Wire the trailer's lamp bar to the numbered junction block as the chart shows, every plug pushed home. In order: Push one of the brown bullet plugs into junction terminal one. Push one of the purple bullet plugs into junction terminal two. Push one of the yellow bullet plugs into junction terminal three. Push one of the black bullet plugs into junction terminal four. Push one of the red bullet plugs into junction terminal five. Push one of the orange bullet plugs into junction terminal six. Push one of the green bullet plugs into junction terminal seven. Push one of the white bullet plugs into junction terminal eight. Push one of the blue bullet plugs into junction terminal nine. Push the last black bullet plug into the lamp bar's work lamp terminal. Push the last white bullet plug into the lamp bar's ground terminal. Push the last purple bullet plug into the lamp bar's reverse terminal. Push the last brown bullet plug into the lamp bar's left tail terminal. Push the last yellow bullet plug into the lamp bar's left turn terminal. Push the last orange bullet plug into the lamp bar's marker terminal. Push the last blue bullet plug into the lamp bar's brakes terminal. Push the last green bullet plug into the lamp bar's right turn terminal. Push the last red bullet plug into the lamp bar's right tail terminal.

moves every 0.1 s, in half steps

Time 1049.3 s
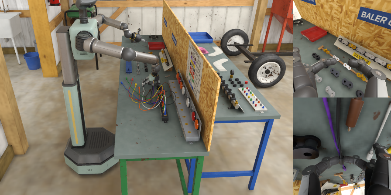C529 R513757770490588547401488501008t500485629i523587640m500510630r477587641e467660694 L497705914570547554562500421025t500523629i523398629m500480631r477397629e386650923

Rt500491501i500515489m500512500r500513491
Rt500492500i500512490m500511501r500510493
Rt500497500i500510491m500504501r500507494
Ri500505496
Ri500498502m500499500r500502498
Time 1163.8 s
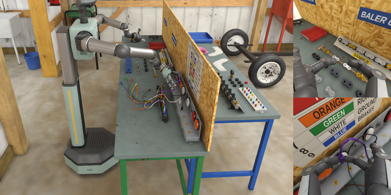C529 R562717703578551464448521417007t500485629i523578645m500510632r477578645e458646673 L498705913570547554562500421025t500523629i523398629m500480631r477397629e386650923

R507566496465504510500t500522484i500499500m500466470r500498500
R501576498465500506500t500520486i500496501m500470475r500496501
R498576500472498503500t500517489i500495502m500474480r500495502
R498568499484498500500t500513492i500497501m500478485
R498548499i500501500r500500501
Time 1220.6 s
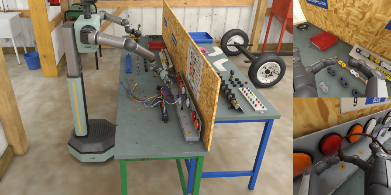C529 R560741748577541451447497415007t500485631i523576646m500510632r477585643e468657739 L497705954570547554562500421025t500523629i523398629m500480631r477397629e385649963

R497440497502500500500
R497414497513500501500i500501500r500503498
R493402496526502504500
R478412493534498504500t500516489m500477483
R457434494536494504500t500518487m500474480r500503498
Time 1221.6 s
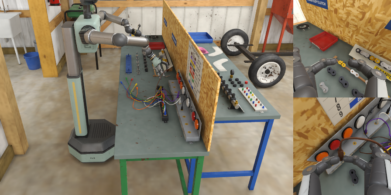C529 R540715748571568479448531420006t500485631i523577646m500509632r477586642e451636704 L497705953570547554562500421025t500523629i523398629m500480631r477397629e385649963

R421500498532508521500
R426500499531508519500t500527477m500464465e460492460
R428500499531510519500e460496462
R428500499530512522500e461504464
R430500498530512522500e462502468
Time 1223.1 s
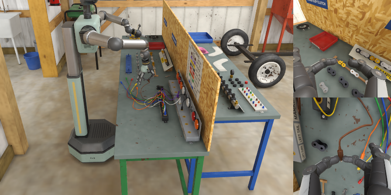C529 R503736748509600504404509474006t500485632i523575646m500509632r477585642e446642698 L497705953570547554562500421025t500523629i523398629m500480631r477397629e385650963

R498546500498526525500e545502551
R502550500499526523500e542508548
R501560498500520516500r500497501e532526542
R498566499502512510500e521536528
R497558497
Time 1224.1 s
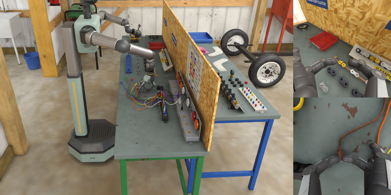C529 R503758749490599504401490494006t500485632i523577646m500509632r477578645e456650710 L497705954570547554562500421025t500523629i523398629m500480631r477397629e385650963

R498498499t500513492m500483489
Rt500504498m500494497
Rt500499500m500500499
Rm500501500
Rt500499500
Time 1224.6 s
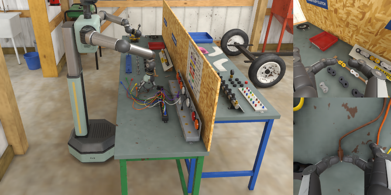C529 R503758749490599504401490494007t500484632i523577646m500509632r477578645e456650710 L497705953570547554562500421025t500523629i523398629m500480631r477397629e385650963

Rt500498500m500502500
Rt500496500m500503500
Rt500494499i500509496m500507499r500508496
Rt500494498i500516491m500509499r500514492
Rt500495498i500519488m500509499r500514492
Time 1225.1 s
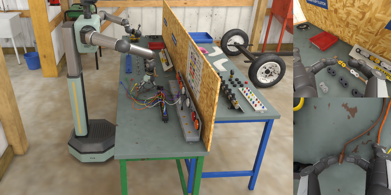C529 R503758749490599504401490494018t500479631i523584642m500515632r477584642e456650710 L497705953570547554562500421025t500523629i523398629m500480631r477397629e385650963

Rt500498498i500513491r500513492
Ri500510493r500510493
Ri500507495m500501499r500509493
Ri500505496r500507495
hold
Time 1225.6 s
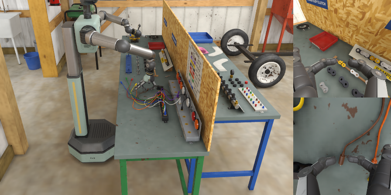C529 R503758749490599504401490494026t500477629i523601631m500521631r477600631e456650710 L497705953570547554562500421025t500523629i523398629m500480631r477397629e385650963

Ri500502498
hold
hold
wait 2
R498478499506502499500
R497460497512502499500
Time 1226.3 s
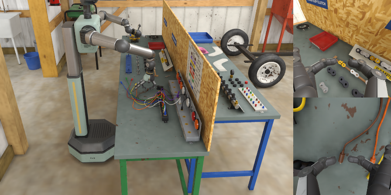C529 R503755749490599507401491495026t500477629i523603629m500521630r477602629e456649709 L497705954570547554562500421025t500523629i523398629m500480631r477397629e385650963

R497460495523502501500
R497470495531502503500
R498474490536504504500
R500476490535504502500
R498476484535504502500
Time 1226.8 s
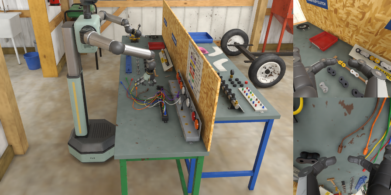C529 R503747747489593535401490495026t500477629i523603629m500521630r477602629e447649699 L497704953570547554562500421025t500523629i523398629m500480631r477397629e385650963

R498478482531502503500
R497486488519502502500
R499494496
R500498500502500500500
hold
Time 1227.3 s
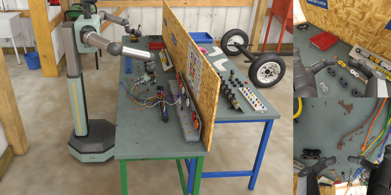C529 R503744745488588547401490494026t500477629i523603629m500521630r477602629e444650695 L497705953570547554562500421025t500523629i523398629m500480631r477397629e385650963

hold
R494514510500512498500
R493528516500524498500
R492534516500530500500
R495532515500530500500
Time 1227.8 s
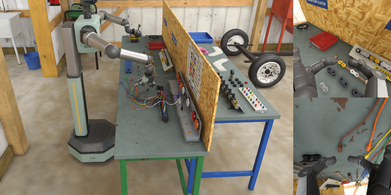C529 R503750749497588548401490512026t500477629i523603629m500521630r477602629e440654693 L497704953570547554562500421025t500523629i523398629m500480631r477397629e385650963

R495538512500526500500
R496540509500520498500
R497536505500512498500
R498528500
R498516499
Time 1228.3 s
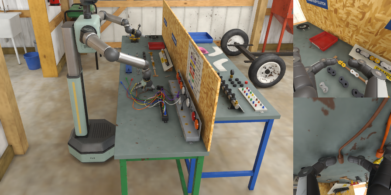C529 R503759750503588548403491524025t500478628i523603629m500521630r477602629e438659692 L497704953570547554562500421025t500523629i523398629m500480631r477397629e385650963

hold
R496504499
hold
Rt500500501m500499500
R496504501t500503501m500495500
R497504503
R497502505t500503501m500495500
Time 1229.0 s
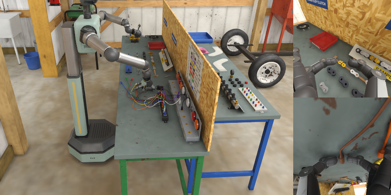C529 R503759751504588547403491524019t500480628i523603629m500517630r477602629e438659692 L497705953570547554562500421025t500523629i523398629m500480631r477397629e385650963

R496504507t500503501m500495500
Rm500495500
R495502503t500502501m500495500
Rt500502501m500495500
Rt500498501m500499500
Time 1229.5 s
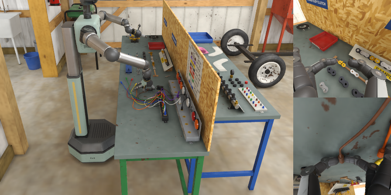C529 R503759751504588547403491525010t500484628i523603629m500512631r477602629e439659692 L497705953570547554562500421025t500523629i523398629m500480631r477397629e385650963

R494500501t500507497i500497503m500487492r500497502
R494494501t500515490i500494505m500475480r500494505e509490504
R496486501t500522485m500469471r500494505e504488501
R498476500t500519487i500494505m500473476r500494505
R498468499t500517490i500494505m500474481r500494505
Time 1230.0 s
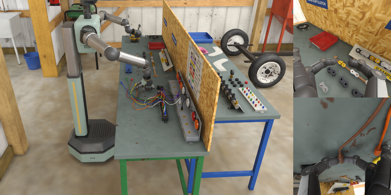C529 R503757752503588547403490524008t500485628i523597634m500510630r477596634e438657691 L497705953570547554562500421025t500523629i523398629m500480631r477397629e385650963

R498458499t500514492i500493505m500478485r500493505
R498452500t500511494i500493505m500482489r500493504
R498452500i500493504r500493504
R500468500i500493504r500493504
R498490499r500493504
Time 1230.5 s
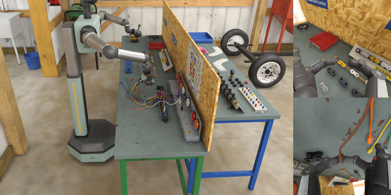C529 R503746752503588547403491524008t500485628i523587641m500510631r477586641e437653689 L497704953570547554562500421025t500523629i523398629m500480631r477397629e385650963

Ri500494503r500493504
hold
hold
Ri500496502
R498508500
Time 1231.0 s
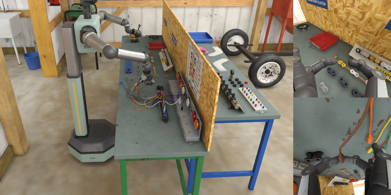C529 R503746752503588547403490524008t500485628i523581644m500510631r477579645e436653689 L497704953570547554562500421025t500523629i523398629m500480631r477397629e385650963

R498528500
R498544499
R500548498
R498542500
R498532499
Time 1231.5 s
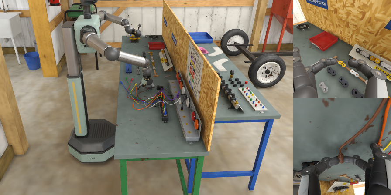C529 R503757752503588548403490524008t500485628i523580645m500510631r477579645e439658692 L497705953570547554562500421025t500523629i523398629m500480631r477397629e385650963

R496522499t500512493m500480487
Rt500514491m500477484
Rt500516489i500495502m500474480
Rt500519486m500472476
Rt500521485m500469473
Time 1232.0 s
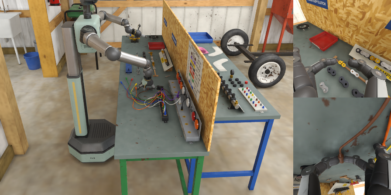C529 R504758752501588548404488524007t500485628i523584642m500510631r477579645e440659693 L497705954570547554562500421025t500523629i523398629m500480631r477397629e385650963

Rt500522483m500467469
Rt500512492i500497502m500480486
Rt500499500i500500501m500499500
Ri500500501m500500499
Rt500499500i500498501m500501500
Rt500499500i500499500
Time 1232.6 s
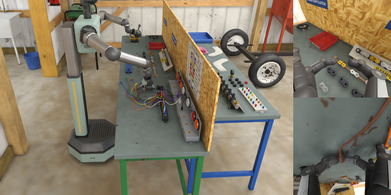C529 R503758752501588548404488524010t500484629i523589640m500512631r477579645e440659693 L497705953570547554562500421025t500523629i523398629m500480631r477397629e385650963

Rt500498500m500501500
Rt500494499i500496502m500505499r500502499
Rt500491500i500502499m500511499r500512493
Rt500494500i500505497m500508499r500514492
Rt500498501i500511493m500505500r500513491
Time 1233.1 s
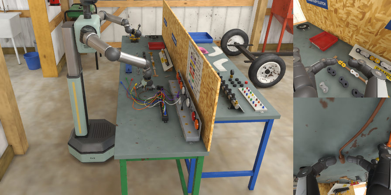C529 R503759752502588547404489524025t500477629i523593636m500520631r477588640e440659693 L497705953570547554562500421025t500523629i523398629m500480631r477397629e385650963

Ri500510492r500511492
Rt500501501i500509492r500509493
Ri500505496r500508494
Ri500501499
Rr500502498
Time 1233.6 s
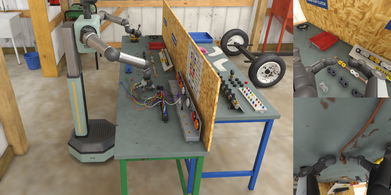C529 R503759752503588547403491524025t500478629i523604628m500521631r477602630e439659692 L497704953570547554562500421025t500523629i523398629m500480631r477397629e385650963

hold
R495492497t500501501i500499501
R495474497r500502498
R497454497r500503497
R497446495
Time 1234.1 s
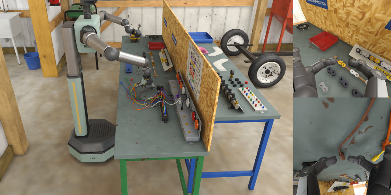C529 R503754751503588547403491524025t500478630i523603629m500521631r477600631e437657691 L497705953570547554562500421025t500523629i523398629m500480631r477397629e385650963

R497448495t500500499
R497458497e499478496
R500470498
Rt500499500
hold
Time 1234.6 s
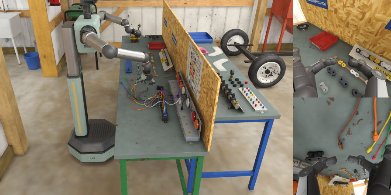C529 R503745750503588547403491524025t500478629i523603629m500521631r477600631e436652689 L497704953570547554562500421025t500523629i523398629m500480631r477397629e385650963

hold
hold
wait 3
R498518511500484500500
R498536519500470500500
R500548518500466500500
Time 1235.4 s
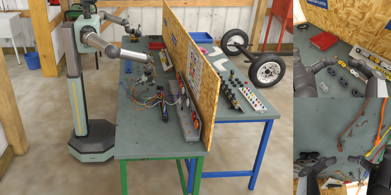C529 R502750753496588547401490510025t500478629i523603629m500521631r477600631e440654692 L497704953570547554562500421025t500523629i523398629m500480631r477397629e385650963

R499548513500468500500
R497544507500480500500
R497538503
R496522499
R497506497
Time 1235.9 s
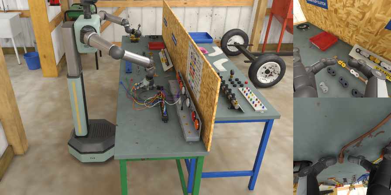C529 R503759755491588547400491498025t500478628i523603629m500521631r477600631e447658699 L497704953570547554562500421025t500523629i523398629m500480631r477397629e385650963

hold
R497504497
Rt500501501m500498500r500502498
Rt500504501m500495500
hold
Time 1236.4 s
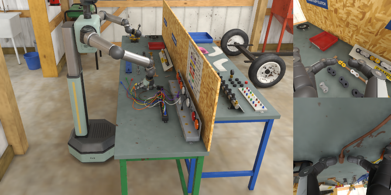C529 R503759755491588547400491498020t500480628i523603629m500518631r477600632e447658699 L497705954570547554562500421025t500523629i523398629m500480631r477397629e385650963

R495502497m500495500
Rt500503501m500495500
Rm500495500
Rt500503501m500495500
Rt500503501m500495500
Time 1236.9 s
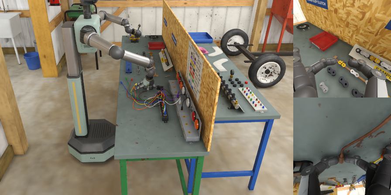C529 R503759755491588547400491498010t500483629i523603629m500512631r477600632e447658699 L497705953570547554562500421025t500523629i523398629m500480631r477397629e385650963

Rt500499500m500499499
Rt500509495i500497503m500485491r500501499
Rt500517489i500494505m500473479r500498501
Rt500523483m500467469r500495504
Rt500523483i500494505m500467470r500494504
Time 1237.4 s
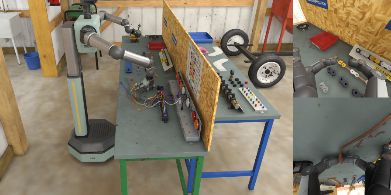C529 R503759755491588547400491498008t500484629i523599633m500510630r477594637e447658699 L497705953570547554562500421025t500523629i523398629m500480631r477397629e385650963

Rt500524483i500494505r500496503
Rt500524482i500494505r500498502
Ri500494505m500466469
Rt500524481i500492506m500466468r500499500
hold
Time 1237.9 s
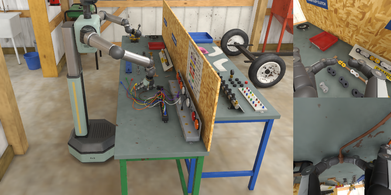C529 R503759755490588547401490498007t500485629i523596635m500510631r477589640e447658699 L497705953570547554562500421025t500523629i523398629m500480631r477397629e385650963

Rt500525481m500465467r500497502
R496500499i500493505r500495503
R496496499
R498488499r500498501
R500478500t500525480m500464466r500498501
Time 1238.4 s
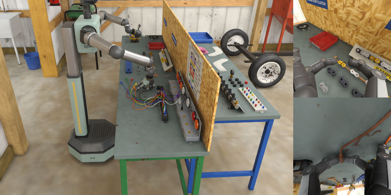C529 R502758754490588546401490498007t500485630i523591639m500510632r477584643e447657699 L497705953570547554562500421025t500523629i523398629m500480631r477397629e385650963

R500468500t500524481i500496503m500465468r500498501
R498458499t500521485i500495503m500468474r500496502
R498450499t500518488i500494503m500472479r500494503
R498452500t500515491i500496502m500477484
R498468500t500514491i500497502m500479485r500498501
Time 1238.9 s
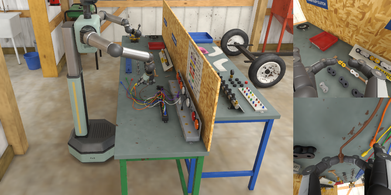C529 R502747754491588547400491498007t500485630i523584643m500510632r477578646e444652696 L497704953570547554562500421025t500523629i523398629m500480631r477397629e385650963

Ri500496502
Ri500498501r500501499
Ri500501499
R499500502i500500499
R503498522500506500500r500499500
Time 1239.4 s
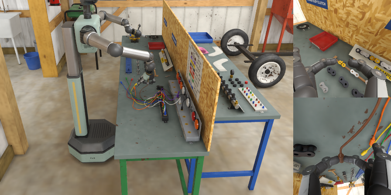C529 R503746755491588547400490499007t500485630i523582643m500510632r477579645e444652696 L497704953570547554562500421025t500523629i523398629m500480631r477397629e385650963

R511498545500512500500i500497501
R518500566500520500500i500496502
R522504577500526500500e518512525
R521514579500528498500e521518526
R519526574500528498500e519526528
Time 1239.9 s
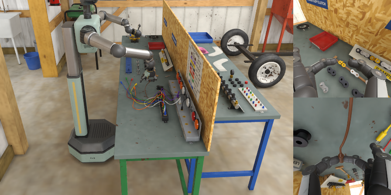C529 R508749774501588547403490520007t500485630i523578645m500510632r477577645e449655701 L497705954570547554562500421025t500523629i523398629m500480631r477397629e385650963

R513538555502522500500t500515490m500477484e517532527
R508544533502514500500e514530523
R501542512
R499530502500502498500t500514491m500479486
R496518499t500516490m500477484
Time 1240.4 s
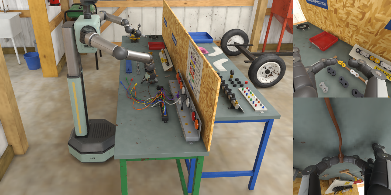C529 R511757781504588548405489529007t500485630i523582643m500510632r477577645e452662706 L497704953570547554562500421025t500523629i523398629m500480631r477397629e385650963

Rt500518488m500474480
R493514497t500520485m500471476
Rt500522483m500469472
Rt500518487i500496502m500473479
Rt500507496i500498501m500489494
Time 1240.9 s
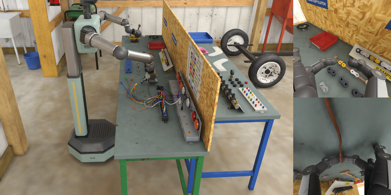C529 R511758781503588548405487529007t500485630i523583642m500510632r477577645e453662707 L497705954570547554562500421025t500523629i523398629m500480631r477397629e385650963

R491512498t500499500i500499500m500500501
R491514498m500501500
Rt500499500
R493512497t500499499i500498501m500501499
Rt500497499i500498501m500503499
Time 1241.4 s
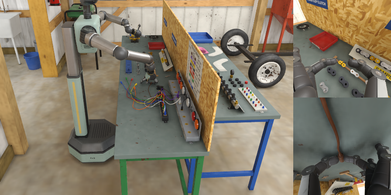C529 R511758781503588548405488529010t500483630i523588639m500511632r477577645e453662707 L497705954570547554562500421025t500523629i523398629m500480631r477397629e385650963

Rt500493499i500499501m500508499r500508496
Rt500491499i500507496m500511499r500514492
R493508496t500494499i500508495m500508499r500514492
Ri500508495m500503499r500513491
Ri500511492r500511493
